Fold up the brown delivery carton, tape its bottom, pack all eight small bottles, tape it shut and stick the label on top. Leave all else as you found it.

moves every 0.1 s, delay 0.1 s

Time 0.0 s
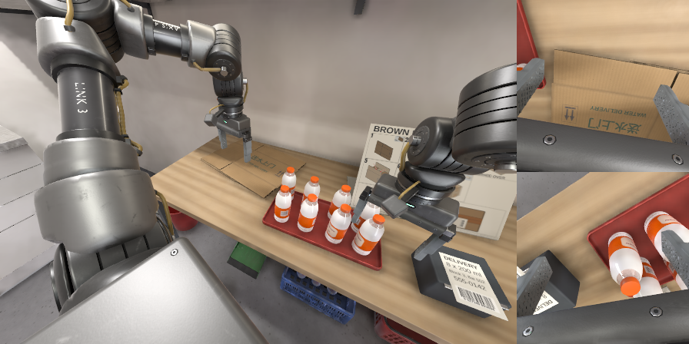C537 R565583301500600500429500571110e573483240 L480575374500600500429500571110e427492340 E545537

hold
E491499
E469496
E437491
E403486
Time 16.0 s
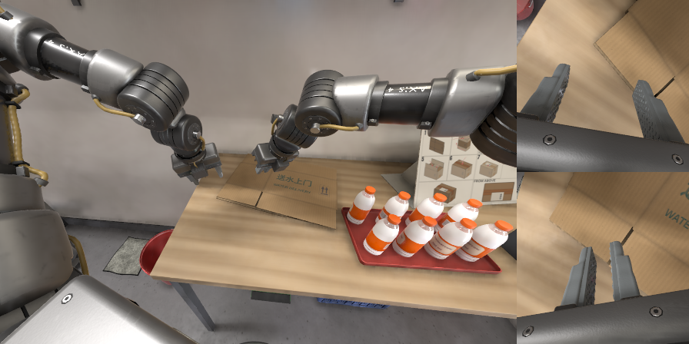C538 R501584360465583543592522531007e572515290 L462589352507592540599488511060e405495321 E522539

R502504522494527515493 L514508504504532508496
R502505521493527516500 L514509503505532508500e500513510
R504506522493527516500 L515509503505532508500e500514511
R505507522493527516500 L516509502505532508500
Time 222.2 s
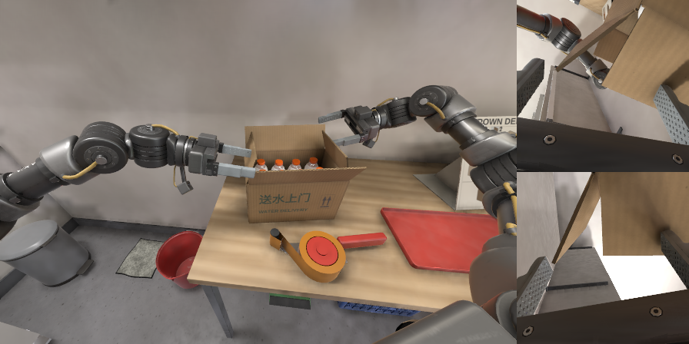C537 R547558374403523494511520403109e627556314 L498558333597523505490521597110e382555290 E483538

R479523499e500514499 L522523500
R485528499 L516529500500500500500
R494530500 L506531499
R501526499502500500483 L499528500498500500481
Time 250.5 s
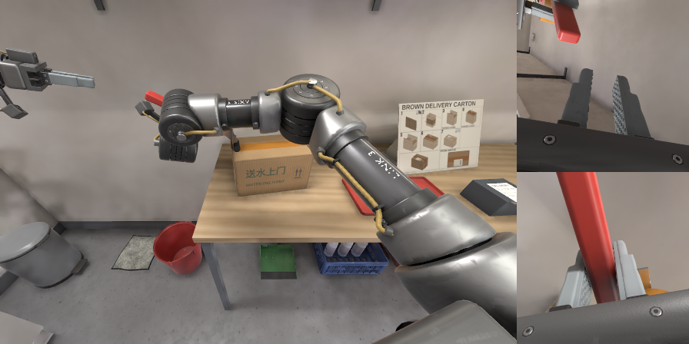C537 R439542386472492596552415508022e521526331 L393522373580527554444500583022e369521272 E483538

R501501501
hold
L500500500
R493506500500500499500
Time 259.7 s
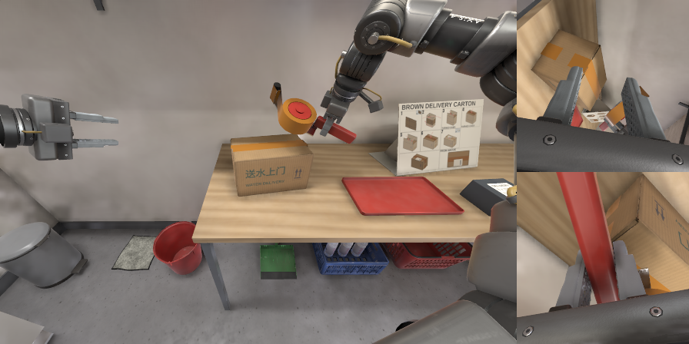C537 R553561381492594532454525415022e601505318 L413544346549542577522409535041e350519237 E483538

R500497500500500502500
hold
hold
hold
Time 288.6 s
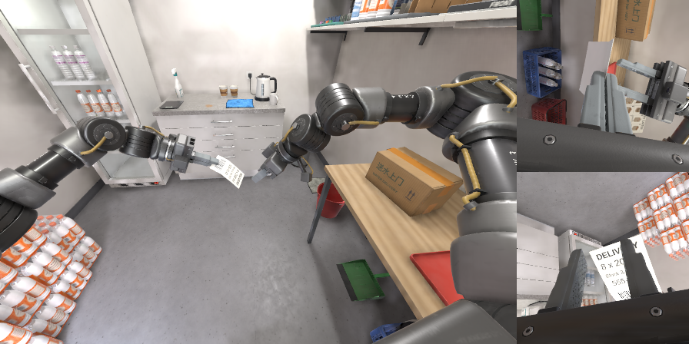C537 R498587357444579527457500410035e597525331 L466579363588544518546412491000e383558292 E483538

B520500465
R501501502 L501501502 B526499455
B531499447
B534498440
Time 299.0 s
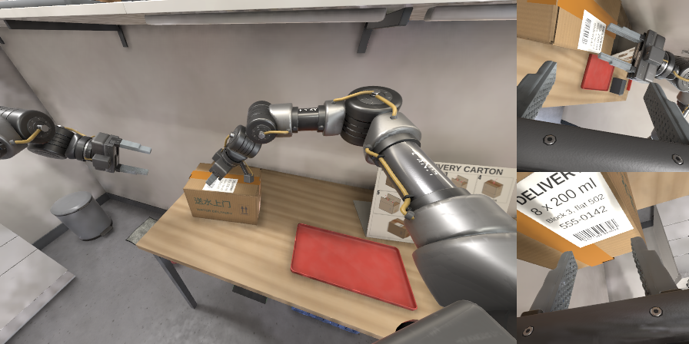C537 R463597367444579525459500409069e563531340 L413577363588544520546412492088e373542283 E483538

R544479474
R543479475499500500526
R543478475
R541479476
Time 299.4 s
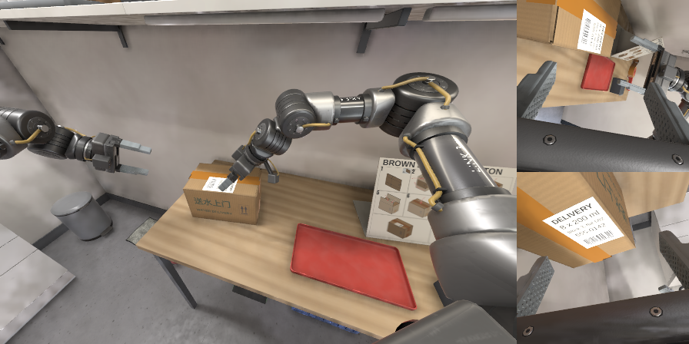C537 R481588357443579525459499409110e581525336 L413578362588544520546412492088e373542283 E483538

R527487484
R512495493500500499500
hold
hold
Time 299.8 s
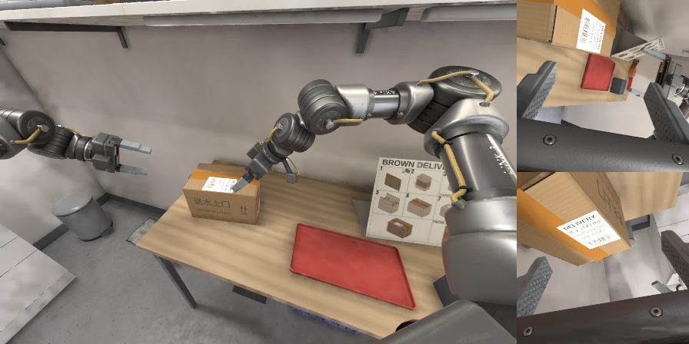C537 R487585352444579525459500409110e588523333 L413578363587544520546412492088e373542283 E483538

hold
hold
hold
hold
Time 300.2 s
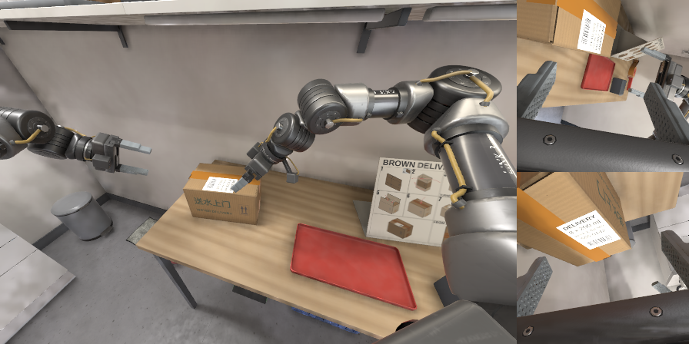C537 R487585353444579525459500409110e587523333 L413577363587544520546412492088e373542283 E483538

hold
hold
hold
hold
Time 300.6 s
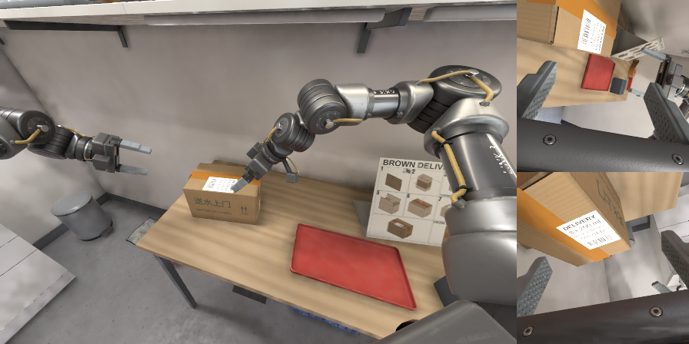C537 R487585352444579525459500409110e588523333 L413578363588544520546412492088e373542283 E483538

hold
hold
hold
hold
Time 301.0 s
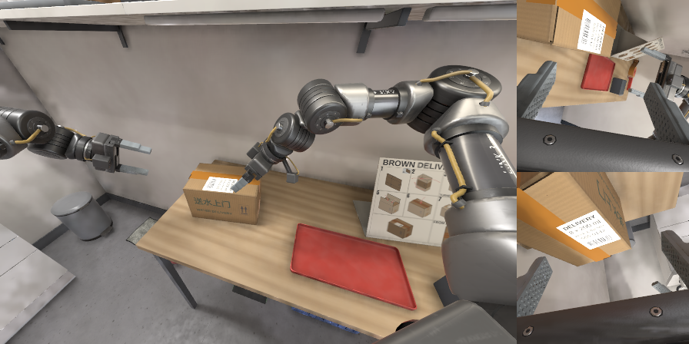C537 R487585352444579525459500409110e588523333 L413578363587544520546412492088e373542283 E483538

hold
hold
hold
hold
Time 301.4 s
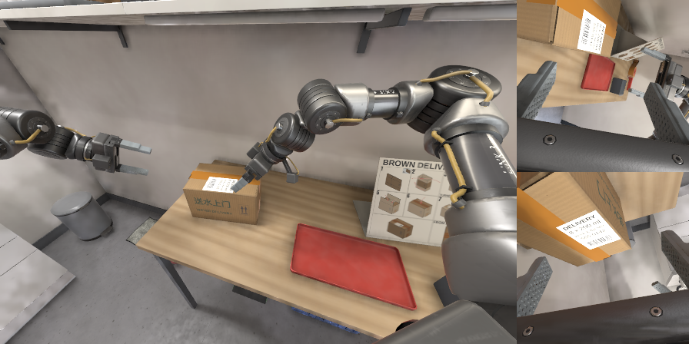C537 R487585352444579525459500409110e588523333 L413578363587544520546412492088e373542283 E483538

done
